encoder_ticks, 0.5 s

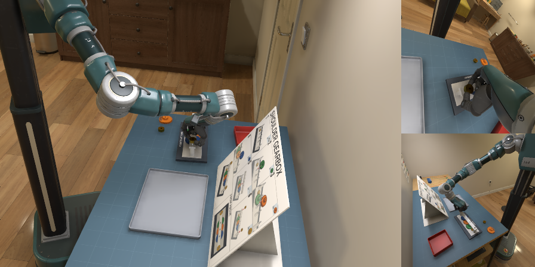R joints 27 51 -34 71 92 -93 -112, 433 -328 69, 0 0 -100, -42 91 0, 9, tips 18 30 106, 18 63 108, 6 45 63, -10 42 56, -22 42 51. Torso joints 826. Base. Camera 85 -1275 801, 30 77 -57, 94 -32 7
2357,2631,1659,2861,3096,992,768,9,18,30,106,18,63,108,6,45,63,-10,42,56,-22,42,51,826,0,0,2048

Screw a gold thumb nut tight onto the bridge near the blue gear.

2356,2626,1657,2852,3092,997,762,0,18,37,103,19,54,103,6,45,63,-11,42,56,-22,42,51,826,0,0,2048
